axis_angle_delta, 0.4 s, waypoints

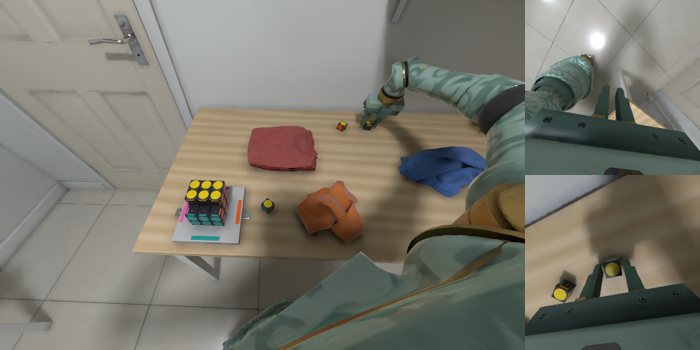R 504 -702 26, 18 -16 -97, -66 -75 0, 36. L 373 311 183, -1 0 -100, 100 -8 -1, 12. Base. Head -30 52. Camera 203 -38 450, 53 -31 -79, -50 -87 0

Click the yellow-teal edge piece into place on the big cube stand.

right position: 0.0 0.0 0.0; rotation: -0.38 -0.73 0.57 0.1; gripper: 0.0
left position: 0.0 0.0 0.0
base: 0.0 0.0 0.0
